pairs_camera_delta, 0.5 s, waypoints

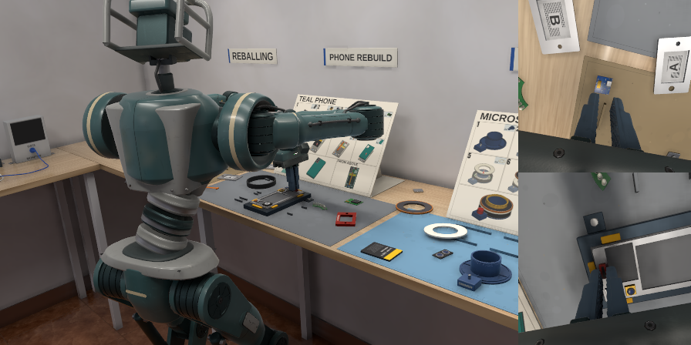R 109 42 1546, 13 96 25, -74 26 -62, 7. L -82 -67 1860, 9 95 30, -73 27 -63, 16. Base. Camera 1380, -8 -95 -31

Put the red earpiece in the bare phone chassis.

R: position x=+0 y=+1 z=+0 grip=+15 | L: position x=+0 y=+0 z=+0 | base forward=+0 left=+0 turn_left=+0.0
